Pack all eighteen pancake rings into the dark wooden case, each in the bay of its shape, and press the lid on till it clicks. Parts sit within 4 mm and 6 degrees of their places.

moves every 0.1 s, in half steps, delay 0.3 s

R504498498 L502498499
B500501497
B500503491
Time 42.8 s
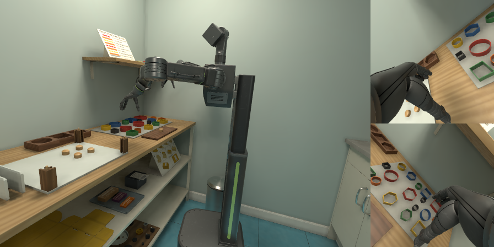C513 R466516659500600500402500519081t513490603i518589604m503590605r489590602l476588586e558486685 L419548547500600500598500481080t513510603i518411604m503410605r489410602l476412586e466491471

R501498497 L503500496 B501505481
B501508471
B502510462
B502513453
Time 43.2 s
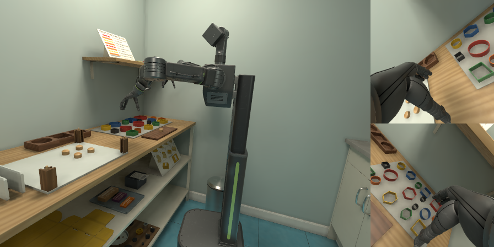C513 R469516660500600500402500522081t513490603i518589604m503590605r489590602l476588586e561486684 L419548550500600500598500478080t513510603i518411604m503410605r489410602l476412586e464491473

R503498496 B503515445
B503517437
L501498497 B503519431
B503520425
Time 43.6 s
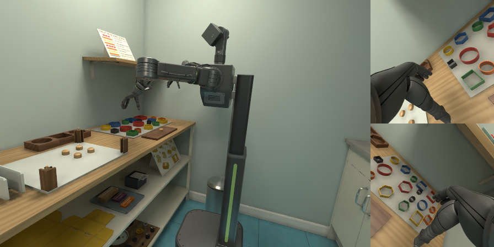C513 R484516668500600500407500536081t513490603i518589604m503590605r489590602l476588586e575486679 L418548566500600500593500464080t513510603i518411604m503410605r489410602l476412586e453491481

B504521421
B505522417
B505524415
B504524414
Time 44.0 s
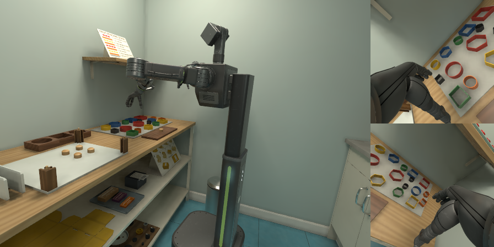C513 R504516673500600500415500553081t513490603i518589604m503590605r489590602l476588586e598486666 L420548586500600500585500447080t513510603i518411604m503410605r489410602l476412586e437491498

B504523414
B504523415
B504522417
B504521421
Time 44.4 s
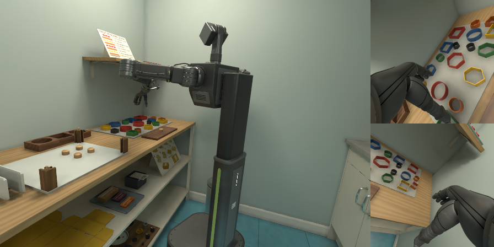C513 R534516675500600500433500574081t513490603i518589604m503590605r489590602l476588586e620486645 L429548614500600500567500426080t513510603i518411604m503410605r489410602l476412586e423491522

B504520425
B504519431
B503517438
B502515445
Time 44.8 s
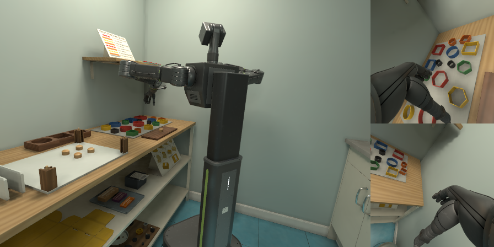C513 R558516670500600500451500587081t513490603i518589604m503590605r489590602l476588586e636486621 L443548634500600500549500413080t513510603i518411604m503410605r489410602l476412586e416491546

B502513453
B502511462
B501508472
B500505481
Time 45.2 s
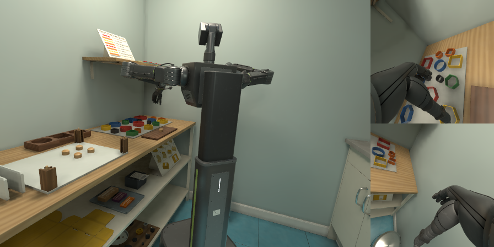C513 R572516665500600500463500593081t513490603i518589604m503590605r489590602l476588586e643486602 L453548644500600500537500407080t513510603i518411604m503410605r489410602l476412586e414491564

B500502491
hold
hold
hold
